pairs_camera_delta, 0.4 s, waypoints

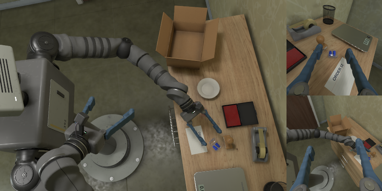R -99 38 782, 41 -55 73, 91 25 -32, 124. L 300 181 1131, 61 79 8, -78 61 -9, 70. Camera 1239, -14 -31 -94

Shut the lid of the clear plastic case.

R: position x=+0 y=+0 z=+0 | L: position x=+13 y=+24 z=+27 rotation rx=-0.5 ry=-1.2 rz=-3.2 grip=-12
